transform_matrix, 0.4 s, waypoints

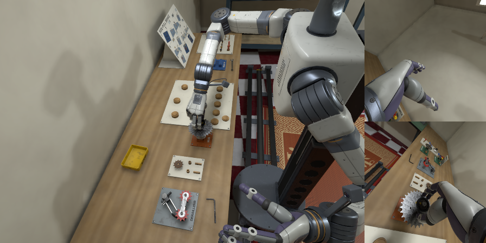R 420 41 125, 1 1 -100, 17 99 1, 51, tips 15 14 125, 24 79 126, 6 79 125, -10 40 64, -21 39 59. L 257 538 448, 95 -30 14, -24 -91 -35, 96, tips 15 12 123, 21 -106 124, 4 -106 125, -13 -107 122, -28 -104 102. Base. Camera 287 715 890, 21 -64 -74, -97 -21 -9
right matrix: -0.986 0.167 0.006 0.420 0.167 0.986 0.013 0.041 -0.004 0.013 -1.000 0.125; gripper: 0.051; thumb: 0.015 0.014 0.125; index: 0.024 0.079 0.126; middle: 0.006 0.079 0.125; ring: -0.010 0.040 0.064; little: -0.021 0.039 0.059
left matrix: -0.226 -0.236 0.945 0.257 -0.294 -0.908 -0.297 0.538 0.929 -0.345 0.136 0.448; gripper: 0.096; thumb: 0.015 0.012 0.123; index: 0.021 -0.106 0.124; middle: 0.004 -0.106 0.125; ring: -0.013 -0.107 0.122; little: -0.028 -0.104 0.102
base: 0.000 0.000 0.000

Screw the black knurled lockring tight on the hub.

right matrix: -0.910 -0.415 -0.011 0.421 -0.415 0.910 0.020 0.041 0.002 0.023 -1.000 0.125; thumb: 0.015 0.013 0.125; index: 0.024 0.080 0.126; middle: 0.006 0.080 0.125; ring: -0.010 0.040 0.066
left matrix: -0.226 -0.236 0.945 0.257 -0.294 -0.908 -0.297 0.538 0.929 -0.345 0.136 0.449
base: 0.000 -0.001 0.000
